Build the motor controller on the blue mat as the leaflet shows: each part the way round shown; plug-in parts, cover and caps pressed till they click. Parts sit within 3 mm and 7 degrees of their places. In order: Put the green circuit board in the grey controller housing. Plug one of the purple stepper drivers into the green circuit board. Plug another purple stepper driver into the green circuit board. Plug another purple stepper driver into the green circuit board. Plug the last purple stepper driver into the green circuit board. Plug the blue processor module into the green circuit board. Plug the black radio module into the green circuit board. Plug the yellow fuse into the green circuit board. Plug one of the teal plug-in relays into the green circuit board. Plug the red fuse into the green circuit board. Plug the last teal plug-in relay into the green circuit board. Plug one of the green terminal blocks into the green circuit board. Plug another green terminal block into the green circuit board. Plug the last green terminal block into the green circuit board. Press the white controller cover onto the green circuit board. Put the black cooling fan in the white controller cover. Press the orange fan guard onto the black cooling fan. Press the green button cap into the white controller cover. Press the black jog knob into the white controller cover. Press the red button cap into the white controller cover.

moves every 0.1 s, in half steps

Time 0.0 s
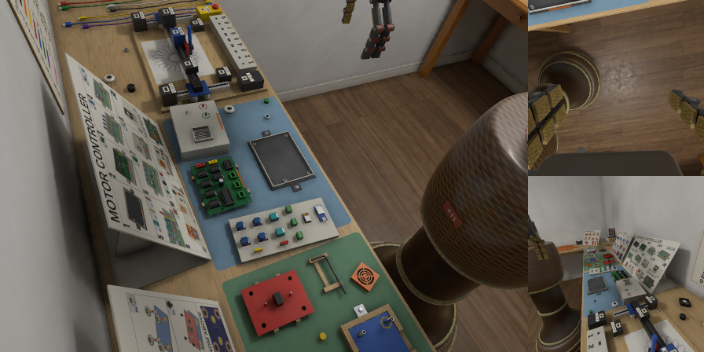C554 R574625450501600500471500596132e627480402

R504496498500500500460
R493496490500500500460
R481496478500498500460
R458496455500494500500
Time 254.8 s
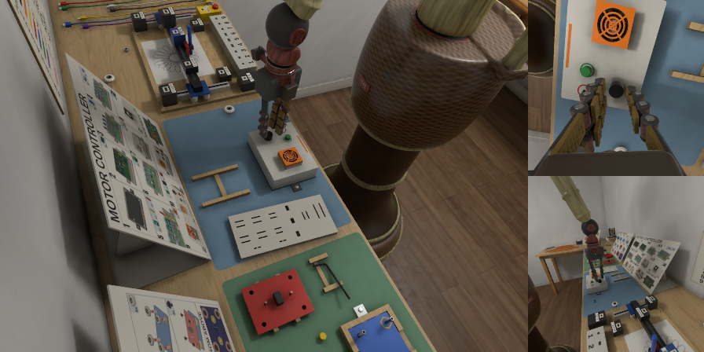C554 R524664409500600500422500438028e567502434

hold
R503498503
hold
hold
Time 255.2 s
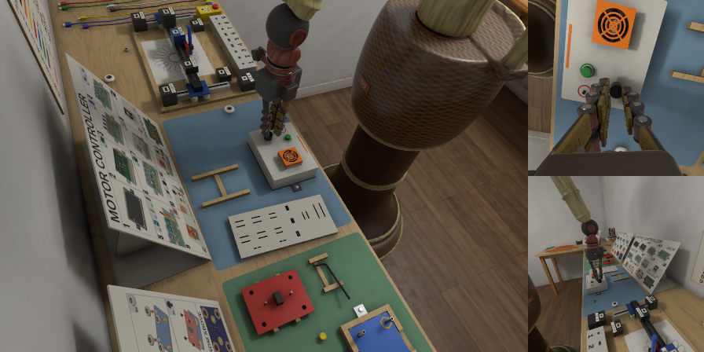C554 R525664409500600500422500438012e567502434

hold
hold
hold
hold
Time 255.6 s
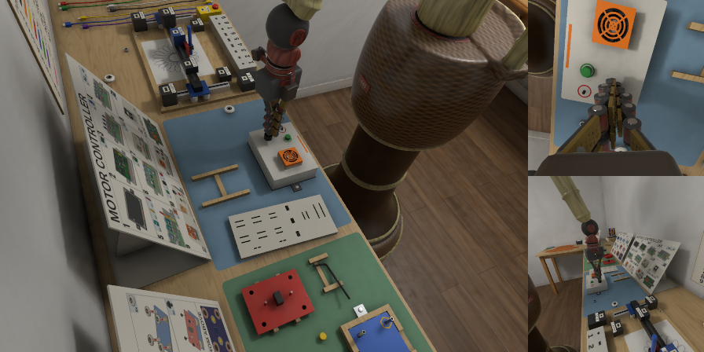C554 R524664409500600500422500438000e567502434

hold
R501500502
R501506502
R502508504
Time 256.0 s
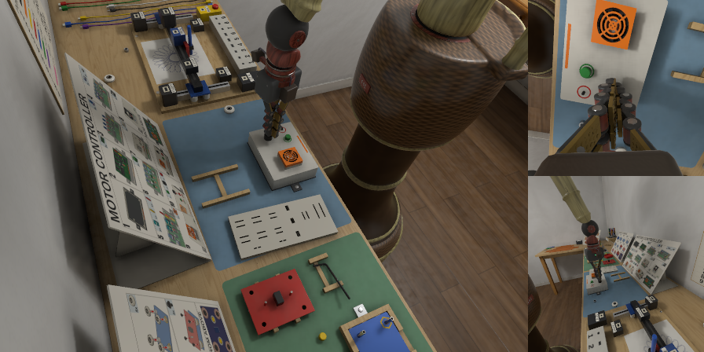C554 R525665409500600500422500438000e566503433

R502506504
R501502502
R501506502
hold
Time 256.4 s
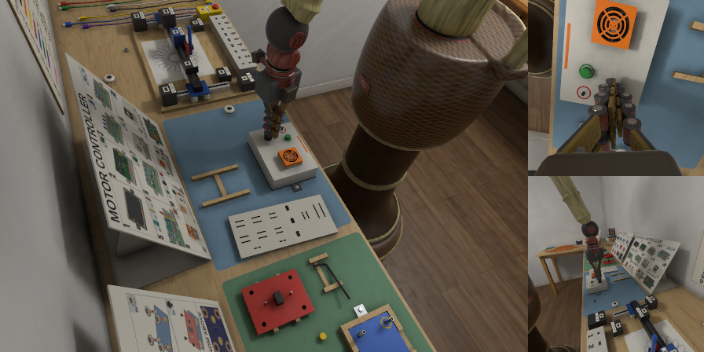C554 R525666409500600500422500438000e566503433

hold
hold
R503510503
R504516505
R507522506
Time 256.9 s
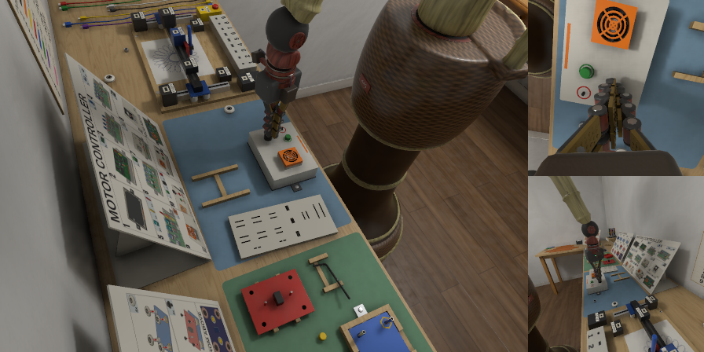C554 R525666409500600500422500438000e566504433

R507526506
R508532507
R510538507
R510544508
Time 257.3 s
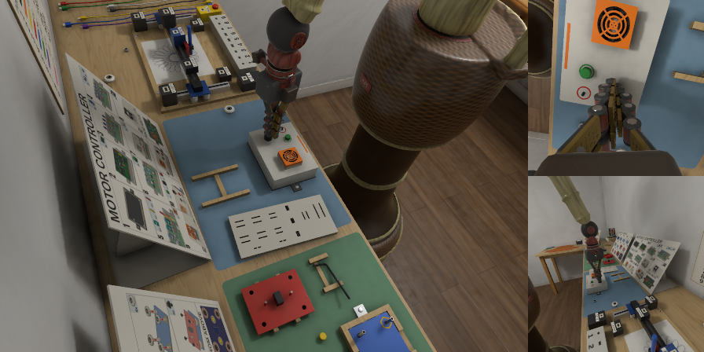C554 R525666410499600499422499438000e565504433

R510550508502500499500
hold
R498500501500500500500
hold
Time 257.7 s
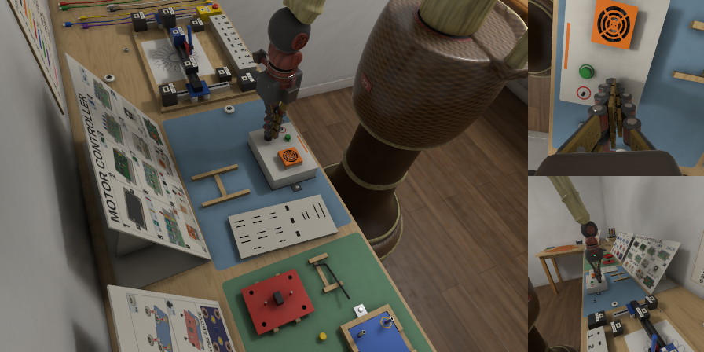C554 R525666409499600500422499438000e566504433

hold
hold
hold
R504482500
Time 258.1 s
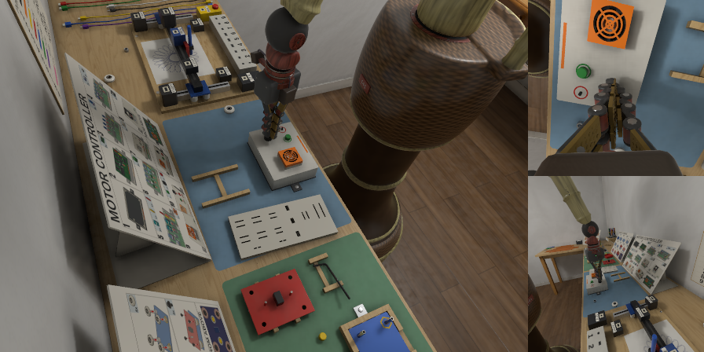C554 R524666409499600500422499438000e566503433

R503464488498500501500
R495454450493502508500
R493462413491506513500
R492478390488508517500
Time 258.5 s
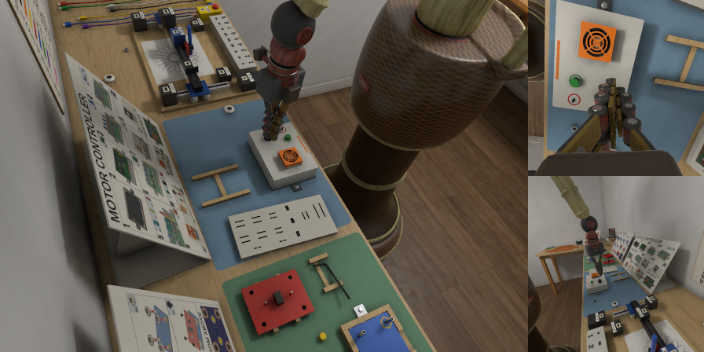C554 R523659400494600496421493440000e571499431

R491490383486508517500
R489496384484508518500
R486496383483508521500
R487496385484508523500
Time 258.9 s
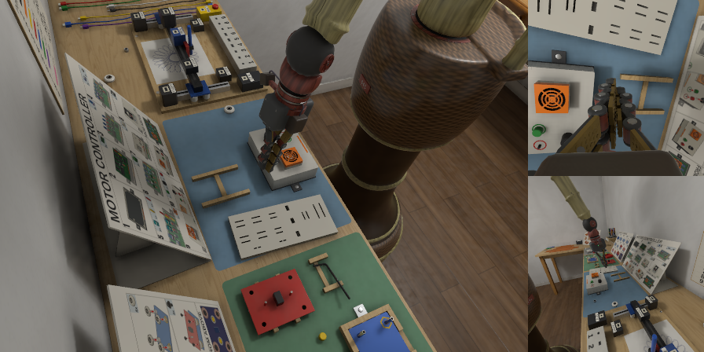C554 R520658375481597488419477446000e576502421

R489496384482508524500
R491494383483510525500
R489494384483510525500
R481492386484510527500
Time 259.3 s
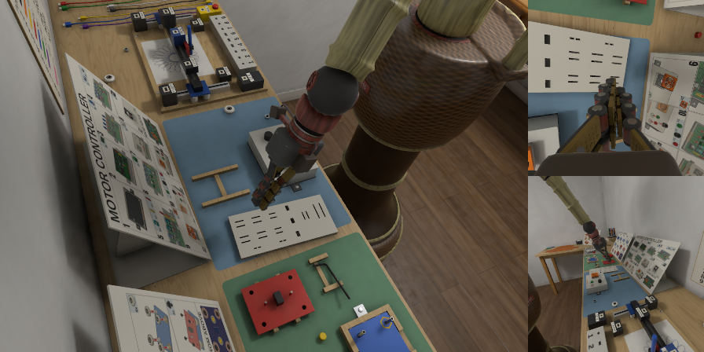C554 R517658350464591480422458454000e586514415

R471494388484510527500
R459496391484510527500
R447496399486510526500
R428494414486508526500
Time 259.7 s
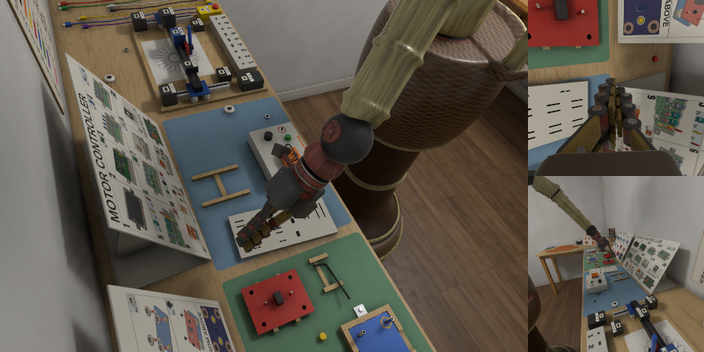C554 R509658327446581475428441464000e591533410

R413494430487508524500
R405500446488506523500
R408506458489506520500
R427520474492504517500
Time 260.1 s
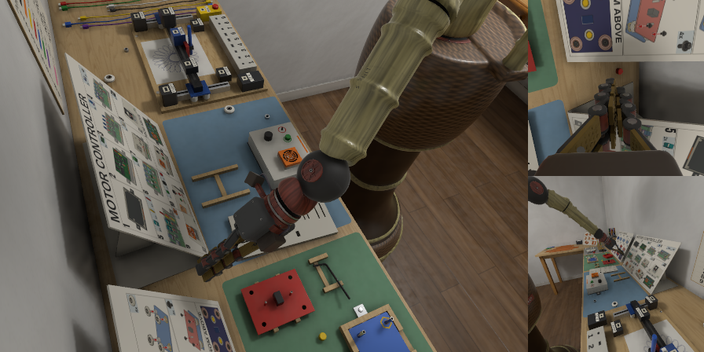C554 R491659314434570472436428472000e587551404

R446528483495504513500
R471530494495502509500
R487524500496502506500e488546488
R496512506e491526489
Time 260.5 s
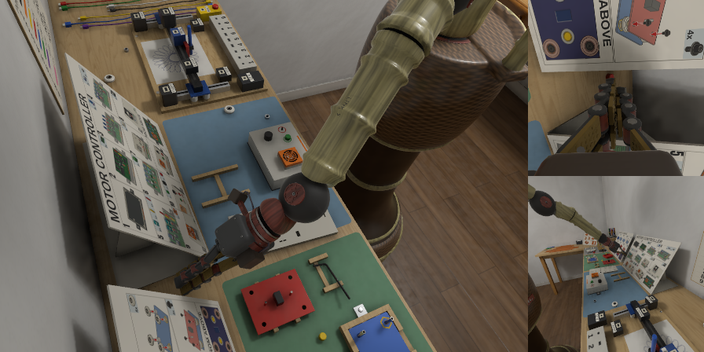C554 R483666311430565472440424476000e584562402

Re491514491
hold
hold
hold
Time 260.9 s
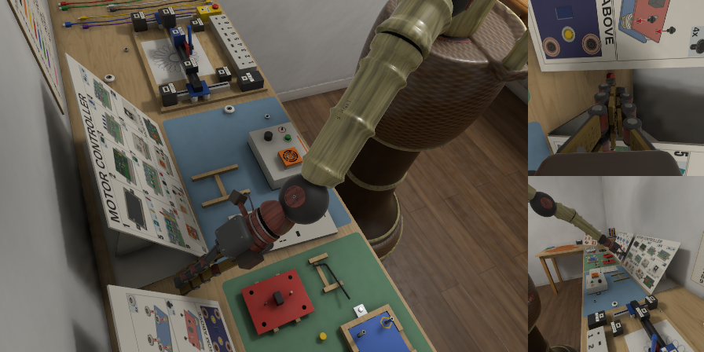C554 R483666311429564472440424476000e584563402

hold
hold
R500494504
hold
hold
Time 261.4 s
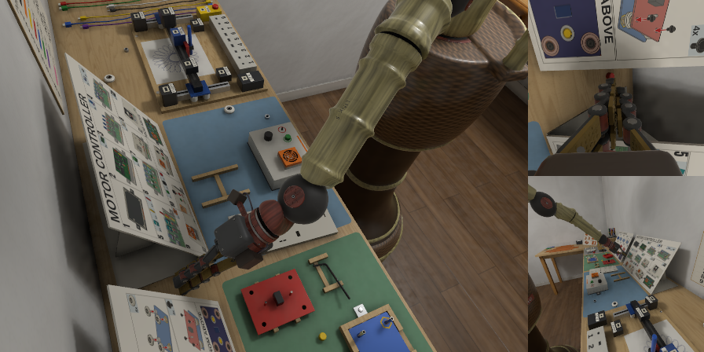C554 R483666311429564472440424476000e584563402

hold
R488502497499500503500
R472510491e474532477
R459520488499502503500
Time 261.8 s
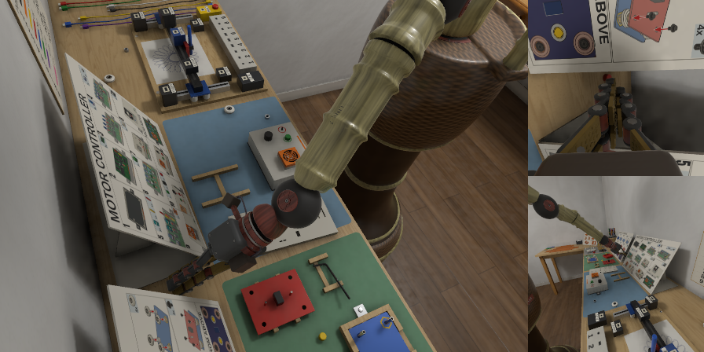C554 R479668309428564472441423476000e582565400

R455520483497502503500
R455520483498502505500e464542468
R458516484498500505500
R464516488497500503500
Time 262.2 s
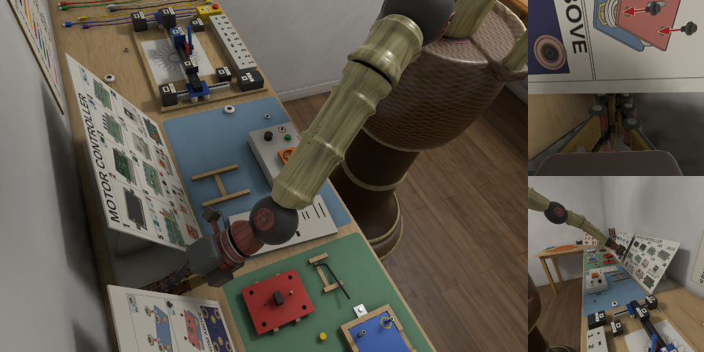C554 R469673305426561472443421478000e575572395

R470518492497500503500
R480516496
R493514499
R502512504e491524489
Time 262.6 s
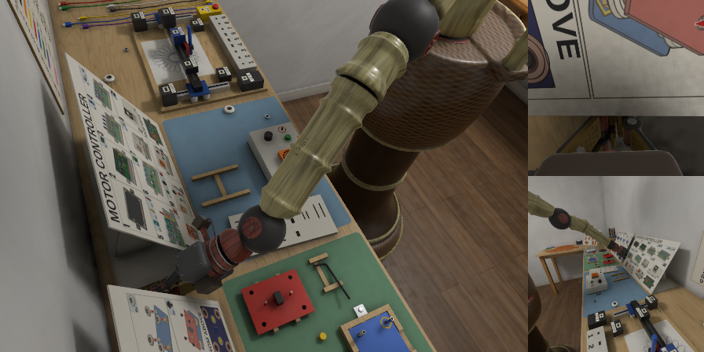C554 R465678304426561472443420478000e573580394

R504510505e492516488
R503504503
hold
hold
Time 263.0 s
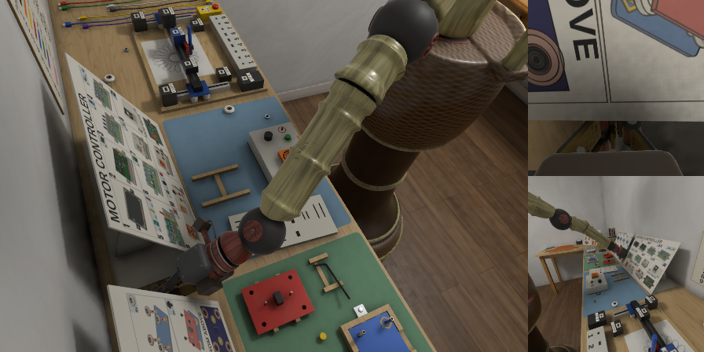C554 R465680304425560471444420478000e572581393

hold
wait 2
R504492505
hold
hold
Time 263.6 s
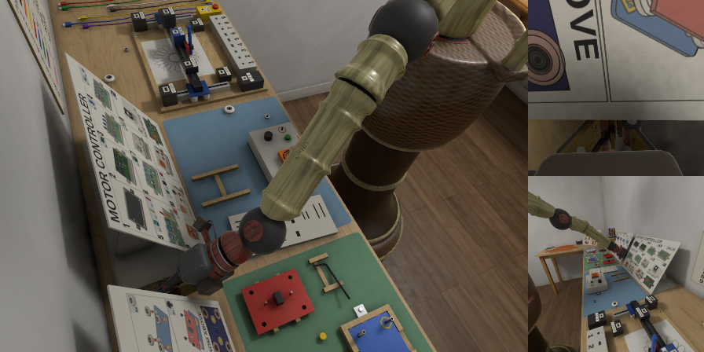C554 R465679304425560471444420478000e572580393

hold
R510494508501500497500
R521494512
R526494514500500496500
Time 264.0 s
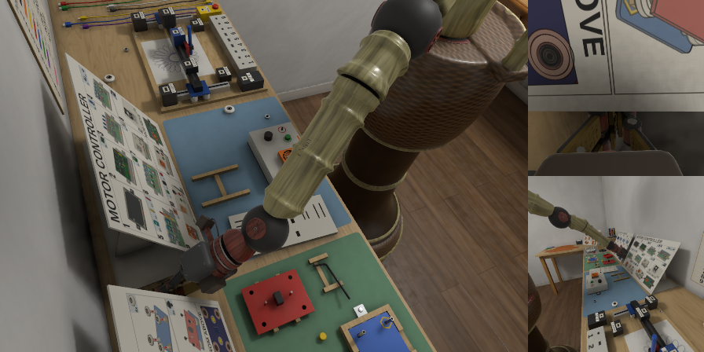C554 R468679305426561472443421478000e573578394

R529496515502500495500
R527498516504500494500
R529498515504500494500
R532500518503500492500
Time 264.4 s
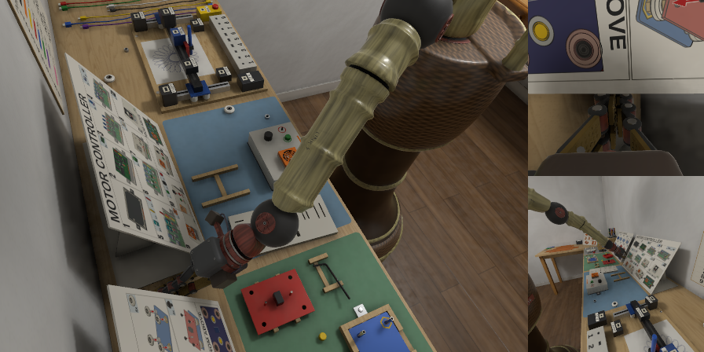C554 R473679307429565472440424477000e575573394

R539500522504500489500
R542500525505498487500
R544500524505498487500
R543500522506498489500
